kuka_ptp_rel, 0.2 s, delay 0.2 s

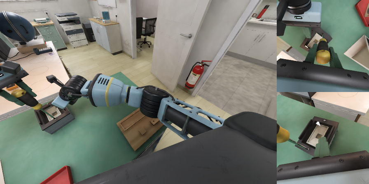R joints 92 -14 -72 59 -120 47 2, 559 275 118, 32 71 -63, 91 -41 -1, 0. L joints 134 52 -100 96 -76 96 -81, 503 308 234, -1 0 -100, -83 56 1, 33. Torso joints 447. Base. Head -18 47. Camera 166 -25 500, 65 -21 -73, -31 -95 0

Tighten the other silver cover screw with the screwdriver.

R: PTP_REL {A1 0.01, A2 0.02, A3 0.00, A4 0.05, A5 -0.01, A6 0.01, A7 0.03}
R: GRIP(0.4)
L: PTP_REL {A1 -0.94, A2 -0.01, A3 1.64, A4 -0.24, A5 -0.51, A6 0.91, A7 -16.17}
L: GRIP(0.2)
